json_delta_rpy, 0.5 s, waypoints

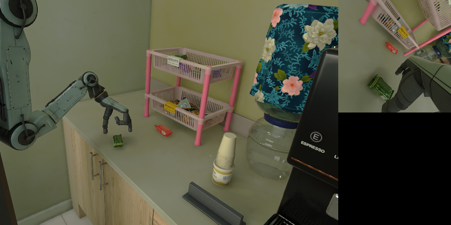R 429 -86 80, -16 -20 -97, 79 -62 0, 65, tips 19 -2 149, 20 113 150, 8 52 90, -13 48 80. Base. Camera -292 -818 632, 77 49 -40, 56 -82 8

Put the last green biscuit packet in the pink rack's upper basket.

{"arm": {"position": {"x": -0.2, "y": -0.3, "z": -16.8}, "rotation": {"roll": 0.0, "pitch": -0.1, "yaw": 0.1}, "grip": 0.52, "thumb": {"thumb_x": 0.0, "thumb_y": 5.0, "thumb_z": 0.0}, "index": {"index_x": 0.0, "index_y": -3.5, "index_z": 0.0}, "middle": {"middle_x": 0.0, "middle_y": 0.0, "middle_z": 0.1}, "ring": {"ring_x": 0.0, "ring_y": 0.2, "ring_z": 0.1}}}
